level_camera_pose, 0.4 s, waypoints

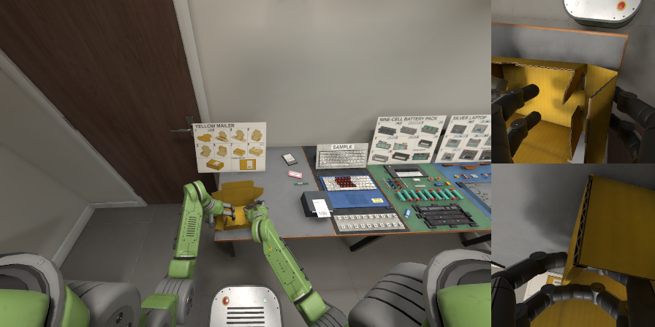R 44 771 388, -8 68 73, -94 19 -28, 3, tips 21 -11 132, 18 8 129, -18 4 130, -18 -5 130. L -107 762 327, 31 95 4, -94 32 -13, 80, tips 19 49 147, 18 -48 147, -18 -48 147, -18 48 147. Base. Camera 811, 0 75 66, 100 0 0
R511693347492568573406519472003t500500500i500500500m500500500r500500500 L473690332531595504406532487080t500500500i500500500m500500500r500500500 B500500500

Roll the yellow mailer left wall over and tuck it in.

R511695347492569572406518472000t498521482i500476481m500470475r500528476 L478685334542590505410543488080t500499499
